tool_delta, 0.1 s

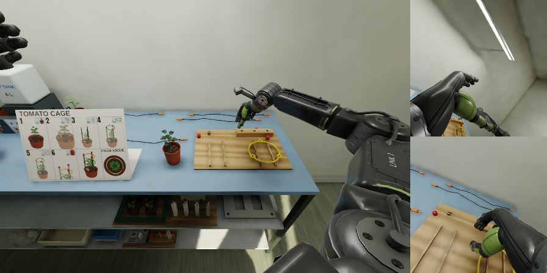R 156 442 624, -29 96 -2, 10 5 99, 33, tips 15 23 124, 23 70 126, 7 71 125, -10 40 66, -22 39 60. L -254 45 203, 98 -7 19, 20 34 -92, 96, tips 15 12 123, 21 -106 124, 4 -106 125, -13 -107 122, -28 -104 102. Base. Head -30 40. Camera 1425, 0 64 77, 100 0 0

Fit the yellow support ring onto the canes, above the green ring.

R457514510499499499499t500500500i501500500m500500500r500500500l500500499 L500500500500500500500 B500500500
